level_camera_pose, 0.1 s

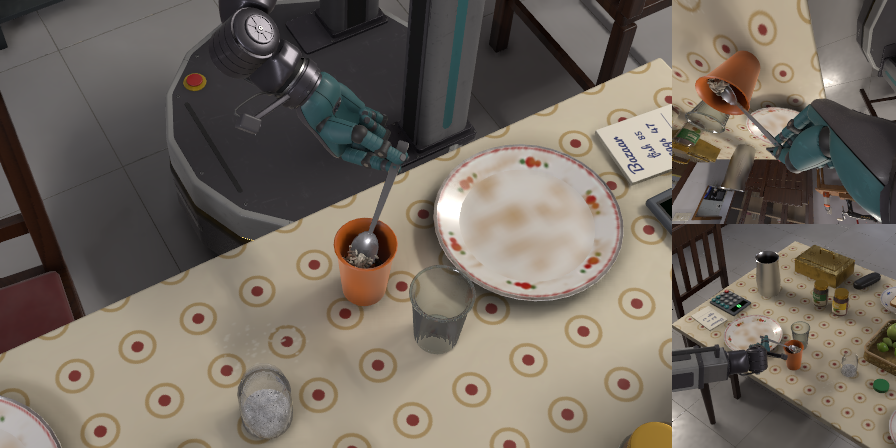R 70 1095 836, 87 -2 -50, 14 97 20, 0, tips 15 42 122, 24 56 121, 7 51 122, -8 29 64, -17 31 57. Camera 1243, 0 83 56, 100 0 0
R518774459587498450514597520000t500500500i500500500m500500500r500500500l500500500

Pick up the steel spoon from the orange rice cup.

R517779466593494463498597477000t502540473i497485495m496475482r500500498l501500501
